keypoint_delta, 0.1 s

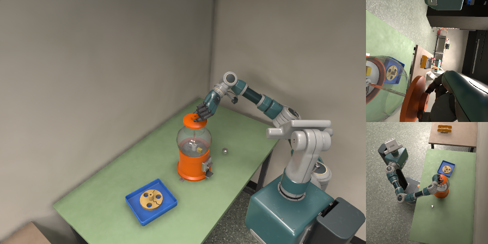R 54 713 959, -80 59 2, -1 1 -100, 20, tips 15 23 124, 15 71 125, 6 45 62, -10 43 56, -22 41 51. Base. Camera 1910, -1 61 79, 100 1 0

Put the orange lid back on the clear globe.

R499502501502502482502501513t501515497i502486497m500500500r500500500l501499500 B500500500
